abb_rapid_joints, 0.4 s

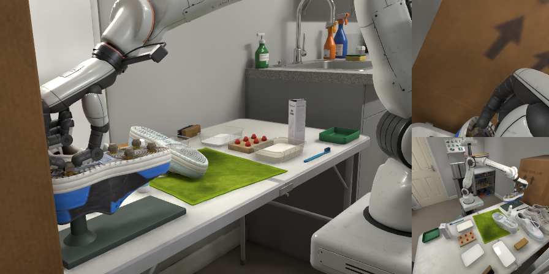R joints -44 15 94 25 44 -67, 457 530 858, 3 10 -99, 22 97 11, 1, tips 24 49 154, 26 81 157, 9 63 95, -14 59 84, -31 57 76. Torso joints 282. Base. Camera -164 844 1072, 66 -71 -24, -73 -68 -3
MoveAbsJ [-44.0,15.0,94.4,25.3,44.5,-67.4], vmax, fine, tool0;
g_MoveTo 1.4;
Set_thumb [24.5,49.4,154.2];
Set_index [26.0,81.4,157.3];
Set_middle [9.0,62.9,94.7];
Set_ring [-14.0,58.9,84.0];
Set_little [-30.9,57.5,76.4];
Set_torso [282.1];
Set_base [0.0,0.0,0.0];

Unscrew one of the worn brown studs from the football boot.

MoveAbsJ [-39.5,27.5,77.0,23.7,77.0,-106.6], vmax, fine, tool0;
g_MoveTo 0.0;
Set_thumb [24.5,57.3,151.3];
Set_index [27.5,70.7,151.8];
Set_middle [9.0,63.2,91.2];
Set_ring [-14.3,60.4,80.3];
Set_little [-30.8,58.9,73.4];
Set_base [0.0,0.1,0.0];
